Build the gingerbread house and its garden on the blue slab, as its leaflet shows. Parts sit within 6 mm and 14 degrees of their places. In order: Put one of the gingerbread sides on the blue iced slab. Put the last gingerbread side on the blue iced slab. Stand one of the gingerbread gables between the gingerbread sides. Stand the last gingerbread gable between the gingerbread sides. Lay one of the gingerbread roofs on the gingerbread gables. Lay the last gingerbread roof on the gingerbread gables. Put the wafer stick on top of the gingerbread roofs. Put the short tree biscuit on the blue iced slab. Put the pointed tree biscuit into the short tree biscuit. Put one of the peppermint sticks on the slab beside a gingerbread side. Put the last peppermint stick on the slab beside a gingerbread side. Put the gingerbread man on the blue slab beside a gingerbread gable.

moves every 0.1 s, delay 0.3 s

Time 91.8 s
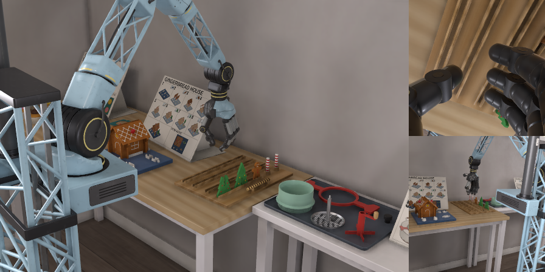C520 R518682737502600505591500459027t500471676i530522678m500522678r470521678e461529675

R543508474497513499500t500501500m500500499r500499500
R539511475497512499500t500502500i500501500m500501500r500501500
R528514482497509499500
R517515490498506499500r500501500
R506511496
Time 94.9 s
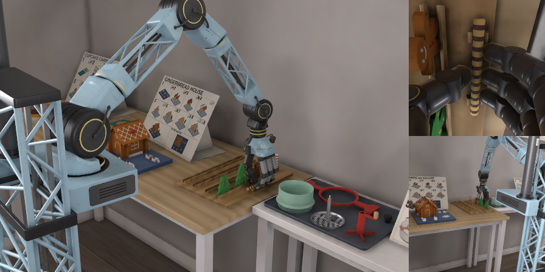C520 R552711717505600496571494430009t500482676i530514679m500514679r470514678e484553684

Rt500508496i500494498m500494498r500495498
R500495500i500495498r500495499
R500487500r500496499
R500475500
R500465500
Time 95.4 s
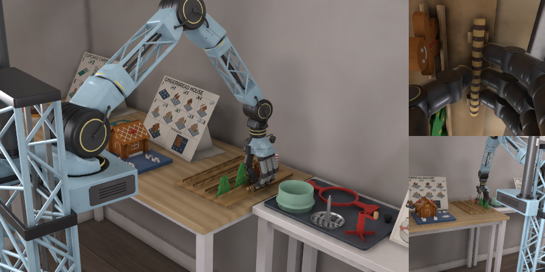C520 R551711717505600496571494430007t500484675i530514678m500514678r470514677e483553684

R498456501
R495450503
R484453510
R471463518499501501500
R460478524499501501500
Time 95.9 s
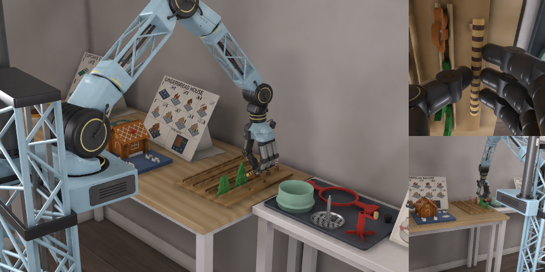C520 R551694718505600496571494430006t500484675i530513678m500513678r470514678e478544681

R454489528
R452494529
R452496529e473493508
R453496529e474494507
R453496529e473495508
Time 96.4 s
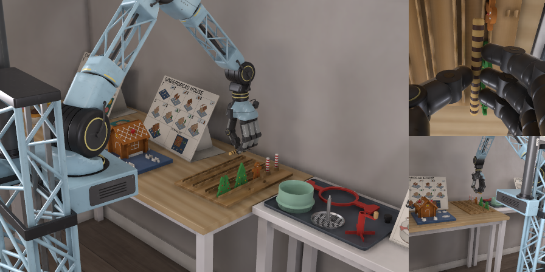C520 R533680729505600496571494429006t500484675i530513678m500513678r470514678e463533680

R451496529500501501500e472496508
R451496529e473498508
R453496529e473499508
R453495529e474499508
R452495529e474500508
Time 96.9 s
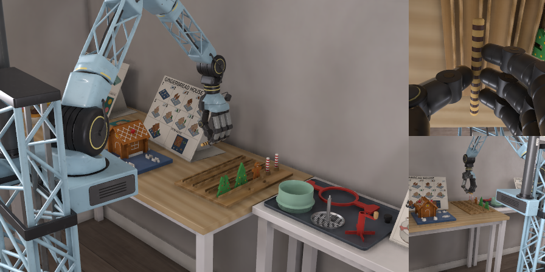C520 R507678744504600496570494429006t500484675i530513678m500513678r470514678e448530684

R452496529e474501508
R453496529500501500500e475503508
R453496529
R452496528
R452496528
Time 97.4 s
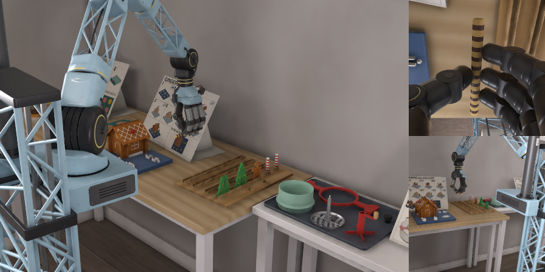C520 R482676759504600495570494429006t500484675i530513678m500513678r470514678e434530689

R452495529
R453496529
R453496529
R452496529500501501500
R452495529
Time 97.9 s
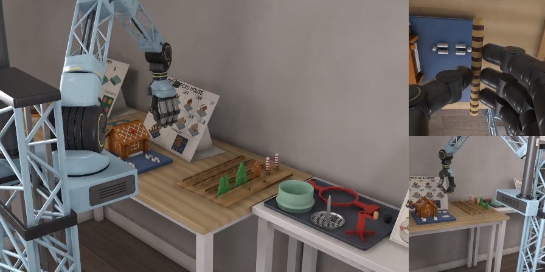C520 R456673775504600495569494428006t500484675i530513678m500513678r470514678e420533693

R453496528
R455499527
R458502525
R469507519
R481511511
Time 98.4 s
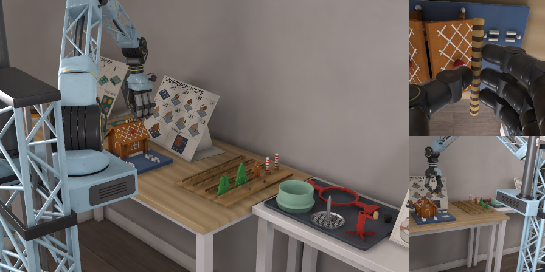C520 R431671790504600495569494428006t500484675i530513678m500513678r470514678e408538698

R492510505
hold
hold
hold
hold
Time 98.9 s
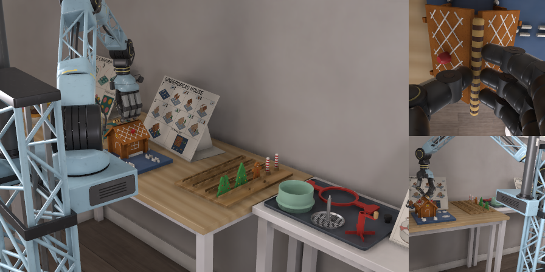C520 R419675797504600495569494428006t500484675i530513678m500513678r470514678e402545703

hold
R501504500500501500500
R501508501
R501509501
R500507501
R500505500
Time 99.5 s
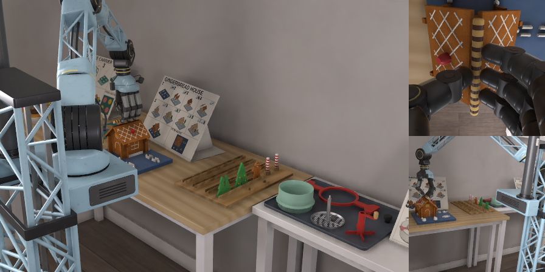C520 R419676797503600495568494427006t500484675i530513678m500513678r470514678e402545704

R500503500
hold
hold
Rt500505498i500498499m500497499
Rt500502500i500499500m500499500r500499500
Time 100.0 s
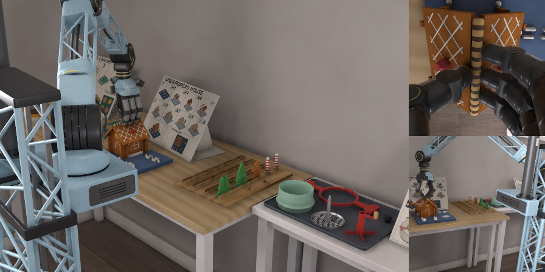C520 R419680797503600495568494427006t500484675i530513678m500513678r470514678e402548705

Rt500499500i500501500m500501500r500501500
hold
Ri500501500m500501500r500501500
Rt500499500i500501500m500501500r500501500
Rt500497500i500503500m500503500r500503500
Rt500492500i500507500m500507500r500507500
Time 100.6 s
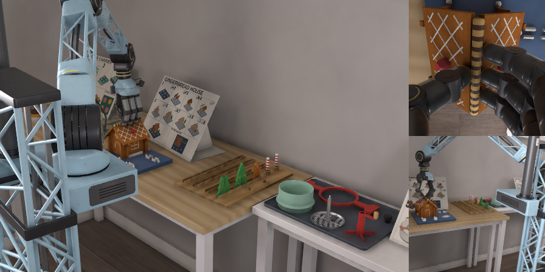C520 R419680797503600495568494427009t500482676i530514678m500515678r470515678e402547705

Rm500507500
Rt500496500i500505500
hold
Rr500501500
hold
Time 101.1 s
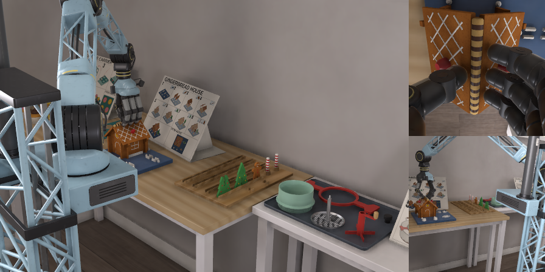C520 R419680797503600495568494427022t500476676i530521678m500521678r470521678e402547705

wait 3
R500499500
R500492500
R502485498
R508481491500500499500
R517482482
R528491472
R537500465
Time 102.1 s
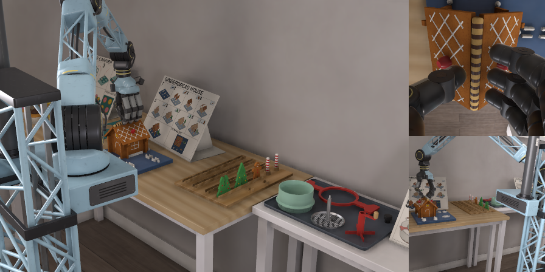C520 R420677797503600495568494427024t500475676i530522678m500522678r470522678e402546704

R540506461
R540507461499499500500
R539507460
R540506461
R540506460
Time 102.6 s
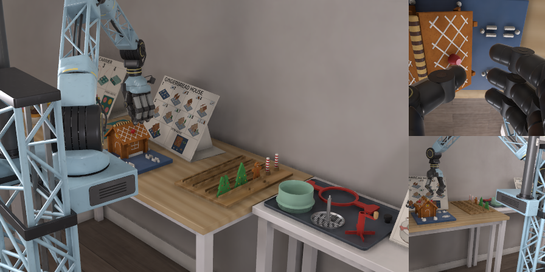C520 R435674783504600495568494427024t500475676i530522678m500522678r470522678e408536696

R539506461
R539507461499499499500
R540506461
R540506460
R540506460
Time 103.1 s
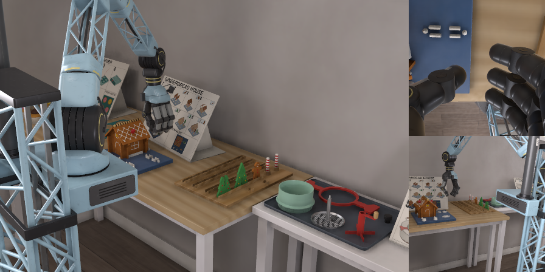C520 R455677762504600495569494428024t500475676i530522678m500522678r470522678e418529689

R539506461500499500500
R539507461
R540506460
R540506460499500499500
R540506461
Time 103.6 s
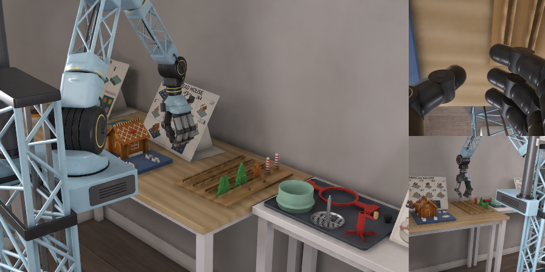C520 R477681741505600495570493429024t500475676i530522678m500522678r470522678e430524683

R539507461
R540507461500499500500
R539507461e530500487
R537506463e528500487
R534505466e525501489
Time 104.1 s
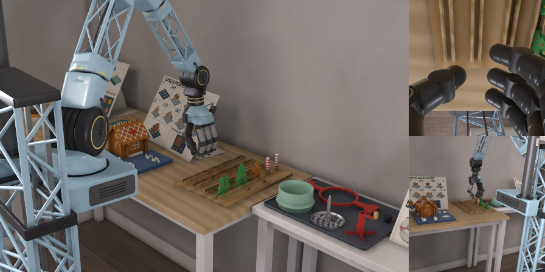C520 R498684721505600494570492429024t500475676i530522678m500522678r470522678e443523677

R526504474499500499500e518502492
R518503482e512502494
R508501491e505501497
R502500497e501500500
Re499500501
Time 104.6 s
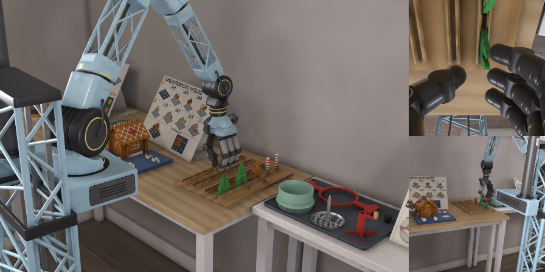C520 R516687702505600494571492430024t500475676i530522678m500523678r470522678e457523671

hold
R500501500
R501506500
R501513500
R501518500
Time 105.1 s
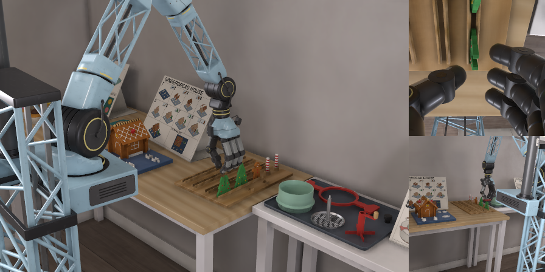C520 R518688700506600494571491430024t500475676i530522678m500523678r470522678e458524670

R500521500
R499519500
R499515500
R500508500
hold
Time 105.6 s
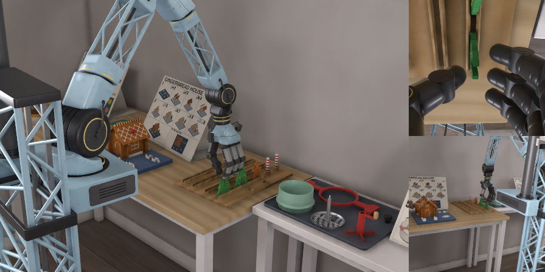C520 R519695700506600493571491430024t500475676i530522678m500523678r470522678e462528673

hold
hold
Rt500503500i500497500m500496500r500496500
Rt500504500i500495500m500494500r500495500
Rt500504500r500495500
Rt500504500i500495500m500494500r500495500
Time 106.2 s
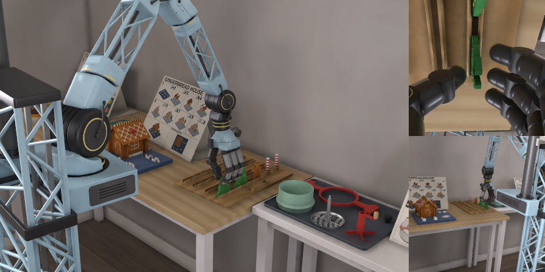C520 R518699700506600494571491430024t500475676i530522678m500523678r470522678e464530675

Rt500504500i500495500m500494500r500495500
Rt500504500i500495500m500494500r500495500
Rt500504500i500495500m500494500r500495500
Rt500504500i500495500m500494500r500495500
Rt500504500i500495500r500495500
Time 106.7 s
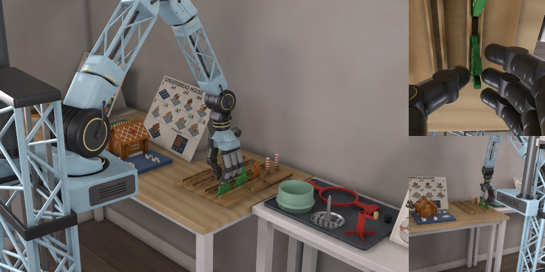C520 R518699700506600494571491430011t500480676i530516678m500515678r470515678e464530675

Rt500501500i500499500m500498499r500499500
Rt500503499i500500499m500496498r500499499
Rt500505497i500499498m500495497r500499498
Rt500507497i500498499m500494498r500498499
Rm500494497
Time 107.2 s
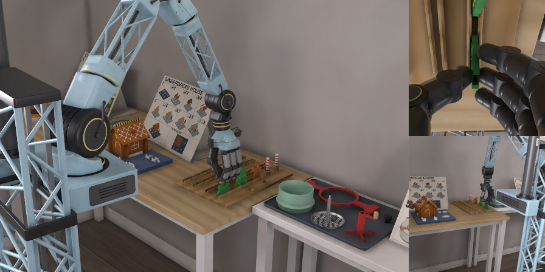C520 R518699700506600494571491430003t500484676i530509678m500510679r470509678e464530675

R500496500i500498500r500498500
R500489500m500493498
R496484504500497500500m500493498
R489483511500493500500
R480487520500488499500t500506498m500492497
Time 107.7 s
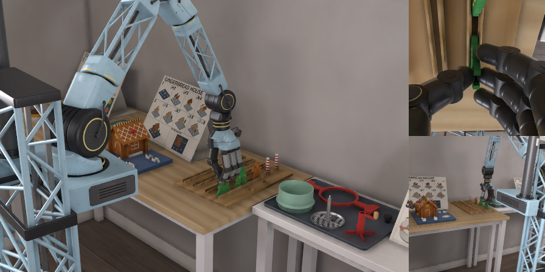C520 R519699700506600494571491430002t500485675i530508677m500511679r470507677e463530675

R473493528500484499500
R469498532500481499500
R469500534500481499500
R468500533500481499500
R468500533500481500500
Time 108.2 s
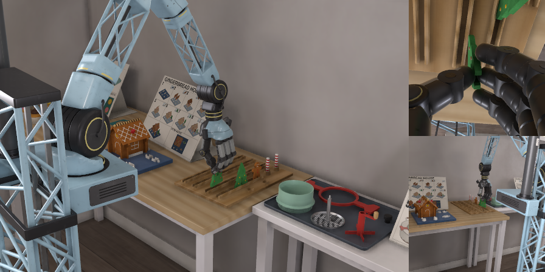C520 R511692708508600495581491442002t500486675i530507677m500511679r470506677e456525674

R468500533500481500500
R469499533500481499500
R469499533501481499500
R468499533501481499500
R469500532500481499500
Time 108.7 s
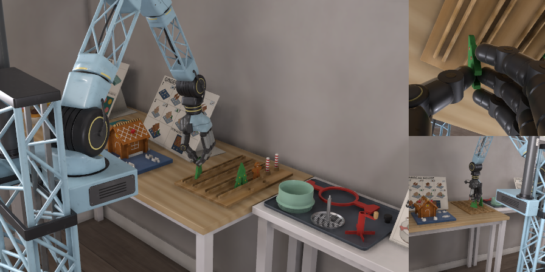C520 R494692726510599498596489474002t500486675i530507677m500511679r470506677e447526679

R468499532500481499500
R469499533500481500500i500499500m500491497
R469499533501481500500
R469499533501481499500
R468500533500481499500
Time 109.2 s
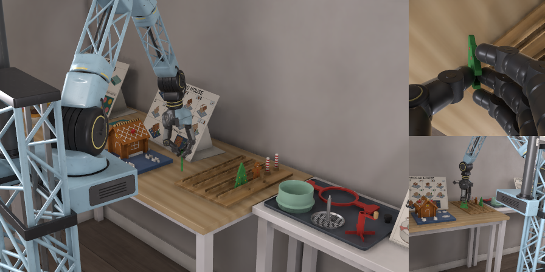C520 R478691743513599502599487509002t500486675i530507677m500511679r470506677e438527684

R468499533500481499500
R469499533501481499500
R470499531501482500500
R471500530500482500500e499509509
R476500526500485500500e500508508
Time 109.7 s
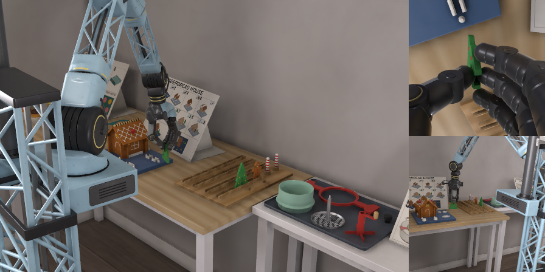C520 R461691761513599506589486543002t500486675i530506677m500511679r470506677e433530689

R483499518501489499500e499505506
R490499510501494500500e499502503
Re500501501
hold
Rm500490496r500499500
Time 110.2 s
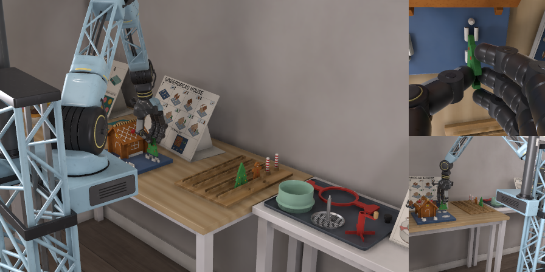C520 R447691775511599510573485566002t500486675i530506677m500511679r470506677e431534693

R500499500
hold
R500501500
R501504501500499499500
R502508502
R501509502500500499500
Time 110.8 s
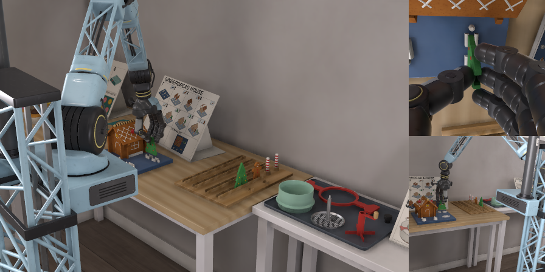C520 R446691776511599511572485567002t500486675i530506677m500510679r470505677e431534694

R501508500500500499500
R501508499
R501508499
R500507500
R500505500
